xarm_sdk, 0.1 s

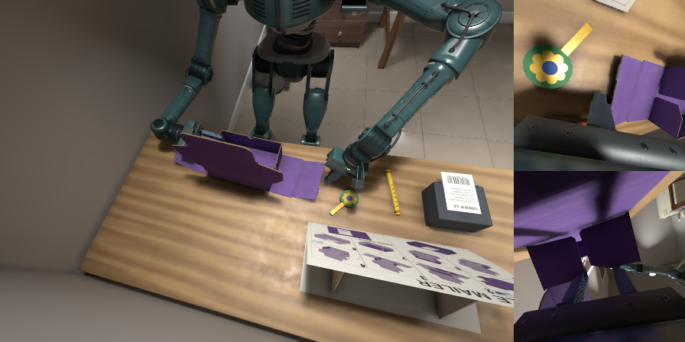R 489 -153 77, 3 99 -16, -100 4 8, 45. L 514 237 24, 14 -38 -91, -11 -92 37, 0. Base. Camera 871 192 726, -42 -24 -88, -27 95 -13
right.set_servo_cartesian([488.7, -152.5, 76.5, 152.0, 79.7, -120.0])
right.set_gripper_position(344)
left.set_servo_cartesian([514.3, 237.0, 23.6, 158.0, -9.8, -2.7])
left.set_gripper_position(0)
base.move(0.0, 0.0, 0.0)

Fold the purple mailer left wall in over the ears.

right.set_servo_cartesian([488.9, -152.4, 72.8, 151.5, 79.3, -120.6])
left.set_servo_cartesian([514.1, 236.4, 24.3, 158.0, -9.8, -2.5])
base.move(0.0, 0.1, 0.0)
